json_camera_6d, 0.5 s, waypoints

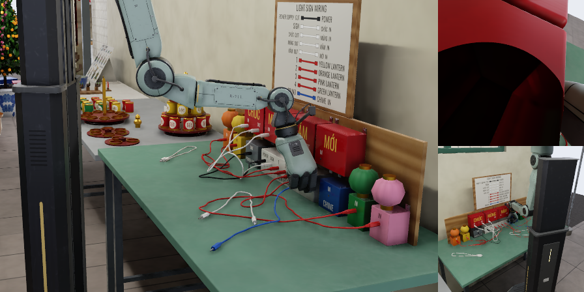R 236 118 1701, 5 76 65, 34 60 -73, 0, tips 22 44 128, 25 66 131, 8 54 75, -13 52 67. Base. Camera 546, 2 -97 -23
{"arm": {"position": [0.236, 0.118, 1.701], "rotation": [0.940, -0.252, 0.228, 0.337, 0.598, -0.727], "gripper": 0.000, "thumb": [0.022, 0.044, 0.128], "index": [0.025, 0.066, 0.131], "middle": [0.008, 0.054, 0.075], "ring": [-0.013, 0.052, 0.067]}, "base": [0.000, 0.000, 0.000]}

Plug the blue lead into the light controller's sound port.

{"arm": {"position": [0.243, 0.116, 1.703], "rotation": [0.940, -0.253, 0.228, 0.337, 0.598, -0.728], "gripper": 0.000, "thumb": [0.025, 0.065, 0.116], "index": [0.029, 0.045, 0.117], "middle": [0.008, 0.054, 0.075], "ring": [-0.013, 0.052, 0.067]}, "base": [0.000, 0.000, 0.000]}
